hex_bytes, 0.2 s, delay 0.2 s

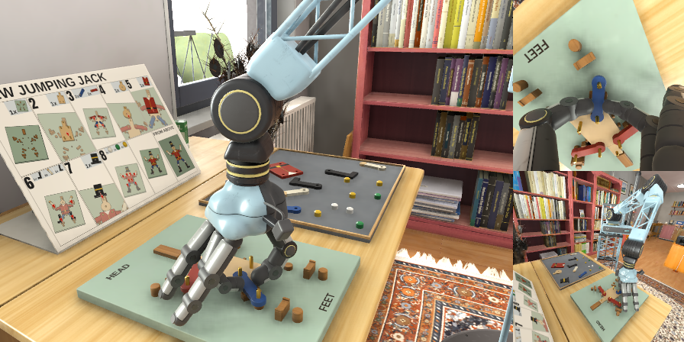R -19 385 528, -3 100 -1, -89 -3 -46, 12, tips 0 -20 158, 30 116 164, 0 16 160, -30 117 163. Base. Camera 421, 0 35 94, 100 1 0

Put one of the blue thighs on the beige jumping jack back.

800801806800800800EAB8007EB80B8007DD82A800811805800800800800800800
